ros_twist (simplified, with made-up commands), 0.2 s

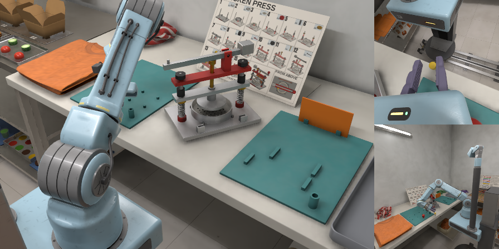R 355 262 930, -74 -45 -50, -51 86 0, 30. Base. Camera -245 -541 1580, 62 52 -59, 63 -78 -2

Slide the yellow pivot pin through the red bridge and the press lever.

twist: {linear: {x: -0.003, y: -0.004, z: -0.055}, angular: {x: 0.00, y: 0.00, z: 0.00}}
gripper: {position: 0.030}
cmd_vel: {linear: {x: 0.000, y: 0.000}, angular: {z: 0.00}}
